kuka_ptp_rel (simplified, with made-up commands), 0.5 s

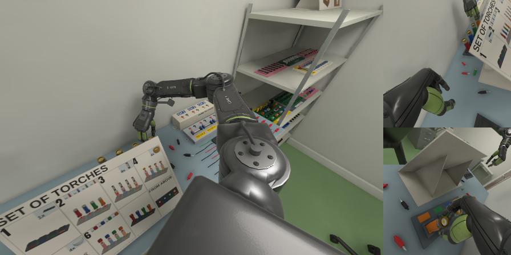R joints 83 63 -96 75 -51 76 88, 461 -348 128, -1 0 -100, -10 100 1, 28, tips 15 24 125, 24 68 126, 6 66 124, -10 42 58, -22 41 52. L joints 97 49 -97 84 113 -56 -31, 557 194 231, 0 0 -100, -50 87 0, 13, tips 15 -27 124, 15 -66 125, 7 -44 74, -10 -40 66, -21 -39 60. Torso joints 470. Base. Head -59 44. Camera 66 -71 622, 37 -62 -70, -86 -51 0

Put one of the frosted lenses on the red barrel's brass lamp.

R: PTP_REL {A1 3.57, A2 16.72, A3 -2.09, A4 14.18, A5 -0.77, A6 -1.36, A7 3.87}
R: GRIP(32.8)
R: SET_index({index_x 0.0, index_y 1.4, index_z 0.0})
R: SET_middle({middle_x 0.0, middle_y 1.4, middle_z 0.3})
R: SET_ring({ring_x 0.1, ring_y -1.0, ring_z 4.4})
R: SET_little({little_x -0.9, little_y -0.7, little_z 4.8})
L: PTP_REL {A1 0.07, A2 0.06, A3 0.00, A4 0.13, A5 -0.03, A6 -0.01, A7 0.09}
L: GRIP(12.5)
